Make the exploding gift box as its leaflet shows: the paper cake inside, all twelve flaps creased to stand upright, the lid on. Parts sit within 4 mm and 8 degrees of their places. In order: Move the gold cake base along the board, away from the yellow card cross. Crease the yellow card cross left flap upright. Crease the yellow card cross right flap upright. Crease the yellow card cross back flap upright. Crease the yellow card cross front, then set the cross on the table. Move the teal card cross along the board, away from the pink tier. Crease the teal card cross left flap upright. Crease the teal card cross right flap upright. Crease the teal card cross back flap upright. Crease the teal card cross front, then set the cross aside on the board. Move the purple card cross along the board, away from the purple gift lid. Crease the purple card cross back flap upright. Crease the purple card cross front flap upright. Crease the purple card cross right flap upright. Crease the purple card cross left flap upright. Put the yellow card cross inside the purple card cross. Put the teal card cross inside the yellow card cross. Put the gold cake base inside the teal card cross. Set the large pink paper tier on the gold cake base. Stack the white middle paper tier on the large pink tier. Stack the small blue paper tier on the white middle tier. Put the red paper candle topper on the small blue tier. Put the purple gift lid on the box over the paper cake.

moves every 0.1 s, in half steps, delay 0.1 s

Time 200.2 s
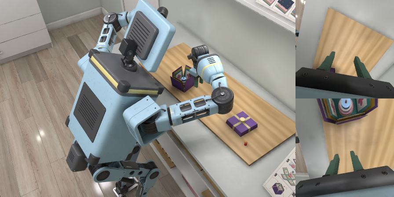C544 R549785559500600501573500568033e563743484 L501777649501600500573500569058e426735659

R554500402498500499500
R554498402
R557498401e485502398
R556500403
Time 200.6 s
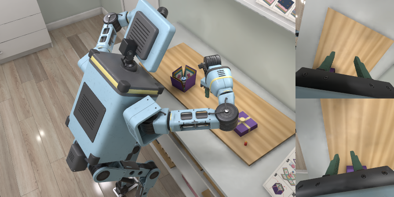C544 R561785537500600500573500569033e563745461 L501778649501600500573500569058e426735659

R554500402500500500497
R555500400
R557500401
R559502402498500499500
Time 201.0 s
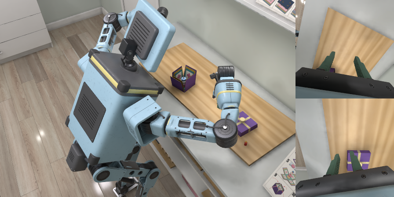C544 R573785516500600501573500569030e558747441 L501778649501600500573500569058e426735659

R555510404
R553522405
R553538410
R550554415
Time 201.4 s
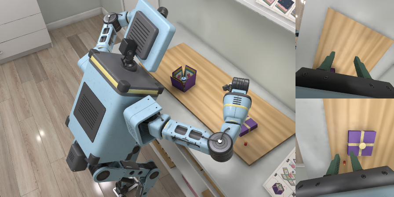C544 R585787494500600500573500569030e550750427 L501778649501600500573500569058e426735659

R542562429
R531556446
R520540465
R509518485
